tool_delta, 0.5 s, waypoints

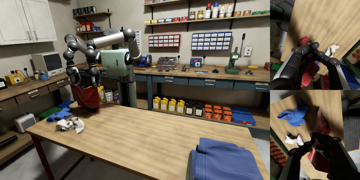R -515 360 1095, 0 100 1, 62 -1 79, 0, tips 0 -5 142, 23 3 144, 0 12 147, -23 4 144. L -321 354 1020, 0 100 0, -2 0 -100, 0, tips 0 2 142, 23 2 144, 0 -14 149, -23 1 144. Base. Camera 1463, -2 37 93, 100 5 0

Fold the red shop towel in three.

R497501445500500480501t500508496i500499500m500490496r500500500 L504509446500500535500t500492495i500500500m500516494r500500500 B500500500
